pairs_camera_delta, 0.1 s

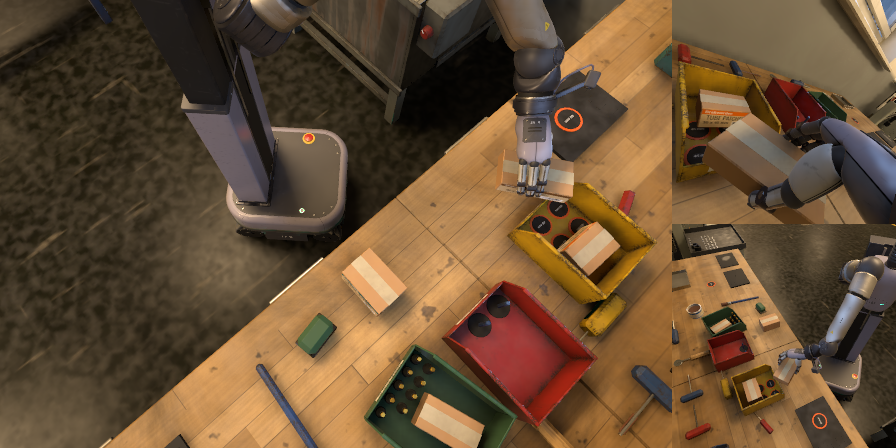R 358 -91 731, 28 48 83, -20 87 -44, 65, tips 13 1 105, 18 79 105, 3 79 105, -11 78 102. Camera 772, 0 -32 -95

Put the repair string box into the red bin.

position x=-8 y=+59 z=-32 rotation rx=+0.1 ry=-3.7 rz=-10.9 grip=-15 thumb thumb_x=+1 thumb_y=+31 thumb_z=-3 index index_x=+0 index_y=-17 index_z=+0 middle middle_x=+1 middle_y=-7 middle_z=-1 ring ring_x=+0 ring_y=-5 ring_z=+0
